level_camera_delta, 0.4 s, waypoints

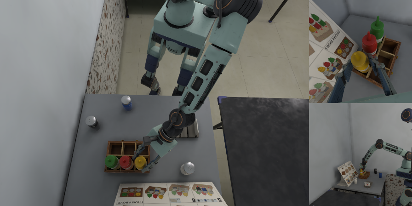R -33 748 79, -50 76 -41, -64 0 77, 52. Base. Camera 872, 3 91 42, 100 -3 0

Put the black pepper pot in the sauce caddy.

R501495502500500500507 B500500500
